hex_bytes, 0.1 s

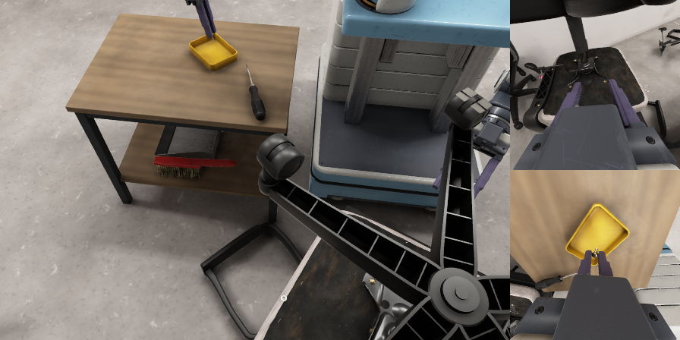R -132 683 979, 19 98 -8, 35 1 94, 12. L 369 637 410, -55 42 -72, -79 0 61, 50. Camera 1288, -1 81 59, 100 1 0

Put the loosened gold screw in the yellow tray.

80A7FB826800800800FFA8007FF8008008008005FF
